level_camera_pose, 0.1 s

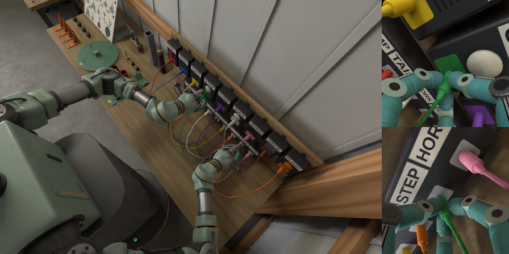R 238 848 273, 73 32 61, -24 95 -20, 8, tips 0 -13 145, 10 6 145, -10 4 144. L 71 727 477, 69 42 59, 32 -91 28, 8, tips 0 12 144, 10 -5 144, -11 -6 145. Base. Camera 894, 2 91 41, 100 -2 0
R560712318573532561476595480008t500500500i500500500m500500500 L518682369569542559532409528008t500500500i500500500m500500500 B500500500

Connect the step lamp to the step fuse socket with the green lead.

R562712320573532561476595480027t500527482i468482472m531483473 L520682371569542559532409528025t500475483i467516471m532518472
